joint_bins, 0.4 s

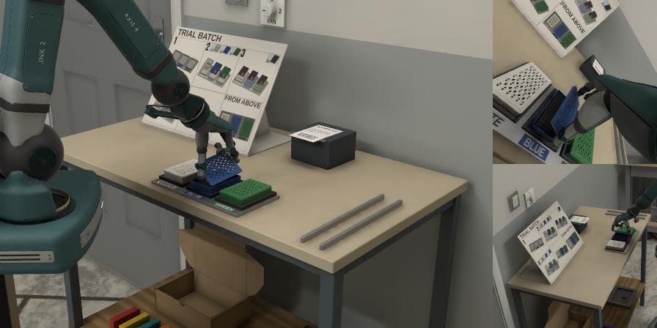R joints -39 4 141 -6 -9, 383 273 60, 12 -2 -99, 69 72 6, 66, tips 15 -9 124, 15 99 125, 6 44 70. Torso joints 529. Base. Camera 405 -1102 581, 3 94 -35, 100 -3 0

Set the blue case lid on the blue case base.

131 129 125 137 124 134 128 129 128 128 128 128 128 128 128 128 128 128 128
